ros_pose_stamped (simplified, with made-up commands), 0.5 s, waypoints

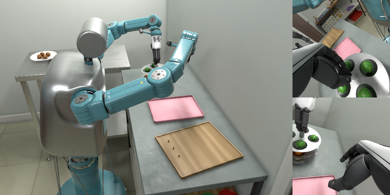R 581 88 232, -17 12 -98, 58 82 0, 37, tips 15 11 125, 15 82 125, 6 43 74. L 478 289 192, 0 0 -100, 2 100 0, 24, tips 16 -27 124, 21 -66 125, 4 -66 125. Base. Camera 211 -1045 793, 13 83 -54, 99 -16 -2
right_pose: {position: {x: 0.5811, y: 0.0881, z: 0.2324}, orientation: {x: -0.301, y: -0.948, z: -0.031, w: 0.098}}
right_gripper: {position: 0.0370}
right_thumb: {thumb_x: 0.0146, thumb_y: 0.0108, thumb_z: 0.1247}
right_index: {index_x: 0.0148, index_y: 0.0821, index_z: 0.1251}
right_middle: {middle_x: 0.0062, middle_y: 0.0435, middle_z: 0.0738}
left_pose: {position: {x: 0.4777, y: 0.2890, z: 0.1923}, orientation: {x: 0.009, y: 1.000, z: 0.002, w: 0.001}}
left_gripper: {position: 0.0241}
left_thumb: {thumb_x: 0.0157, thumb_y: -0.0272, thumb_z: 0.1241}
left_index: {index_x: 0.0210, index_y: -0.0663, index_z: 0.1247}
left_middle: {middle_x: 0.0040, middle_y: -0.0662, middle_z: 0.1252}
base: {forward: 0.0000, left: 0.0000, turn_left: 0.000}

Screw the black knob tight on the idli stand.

right_pose: {position: {x: 0.5814, y: 0.0882, z: 0.2324}, orientation: {x: -0.301, y: -0.948, z: -0.031, w: 0.099}}
right_gripper: {position: 0.0371}
right_thumb: {thumb_x: 0.0147, thumb_y: 0.0109, thumb_z: 0.1247}
right_index: {index_x: 0.0150, index_y: 0.0817, index_z: 0.1251}
right_middle: {middle_x: 0.0063, middle_y: 0.0435, middle_z: 0.0737}
left_pose: {position: {x: 0.4789, y: 0.2896, z: 0.1921}, orientation: {x: 0.384, y: 0.923, z: -0.002, w: 0.001}}
left_gripper: {position: 0.0087}
left_thumb: {thumb_x: 0.0147, thumb_y: -0.0398, thumb_z: 0.1210}
left_index: {index_x: 0.0209, index_y: -0.0589, index_z: 0.1227}
left_middle: {middle_x: 0.0046, middle_y: -0.0615, middle_z: 0.1234}
